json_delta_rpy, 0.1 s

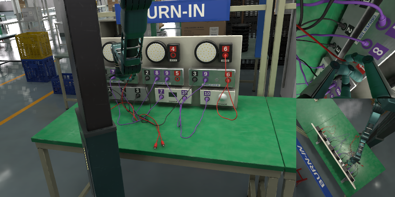R 184 531 181, 43 55 -72, 44 56 70, 12, tips 0 30 106, 6 3 145, -6 3 145. Base. Camera -233 -894 676, 32 87 -39, 93 -37 -7

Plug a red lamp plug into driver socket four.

{"arm": {"position": {"x": 0.2, "y": -0.1, "z": -0.3}, "grip": 0.15}}
